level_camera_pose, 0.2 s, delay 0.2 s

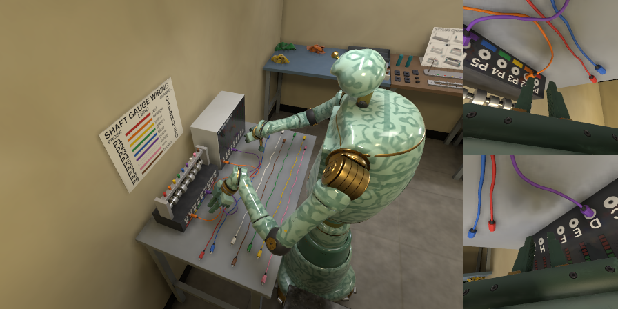R 53 932 1110, -33 77 55, -87 -2 -49, 23. L -137 921 647, -62 77 -17, 25 -1 -97, 23. Base. Camera 1014, -3 68 73, 100 5 0
R513733528467577555413498451023 L466730412438577483525499403023 B500500500

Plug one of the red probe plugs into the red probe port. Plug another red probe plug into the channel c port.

R521734535487577562402498481023 L463732395447577464555499416023
